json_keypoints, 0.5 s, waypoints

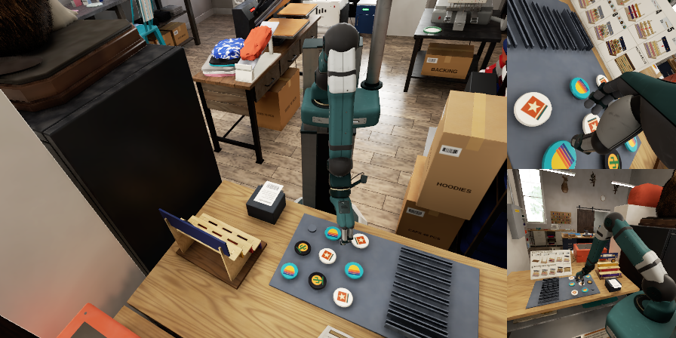R 577 85 967, -2 -6 -100, 98 22 -3, 45, tips 15 17 125, 24 77 125, 6 77 126. Base. Camera 1194 41 1845, -69 -26 -68, -23 96 -13
{"arm": {"points": [578.4, 92.9, 1086.7, 544.8, 78.1, 968.0, 608.3, 92.5, 966.0], "thumb": [14.9, 16.9, 124.7], "index": [24.0, 77.2, 125.3], "middle": [6.5, 77.0, 125.8]}, "base": [0.0, 0.0, 0.000]}

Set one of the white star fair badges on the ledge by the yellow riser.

{"arm": {"points": [579.3, 153.3, 1070.5, 534.3, 141.4, 955.2, 596.9, 158.1, 947.5], "thumb": [15.0, 16.8, 124.7], "index": [24.0, 77.3, 125.3], "middle": [6.4, 77.1, 125.8]}, "base": [0.1, 0.0, 0.000]}
